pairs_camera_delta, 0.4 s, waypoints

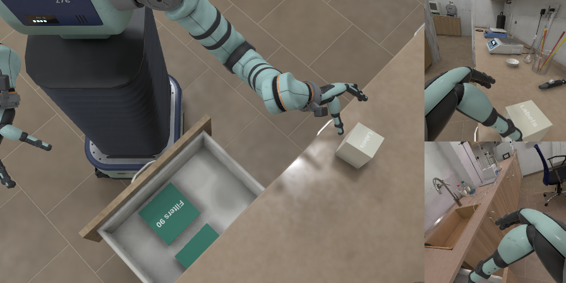R -353 45 814, 69 70 20, -71 70 -2, 81, tips 13 -10 103, 18 89 104, 3 90 105. L 317 -63 967, 64 62 46, -59 77 -24, 81, tips 13 10 103, 18 -89 104, 3 -90 105. Camera 1952, -1 -30 -95

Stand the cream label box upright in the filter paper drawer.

R: position x=+0 y=+0 z=+0 | L: position x=+22 y=+43 z=+26 thumb thumb_x=+0 thumb_y=+0 thumb_z=+0 index index_x=+0 index_y=+0 index_z=+0 middle middle_x=+0 middle_y=+0 middle_z=+0
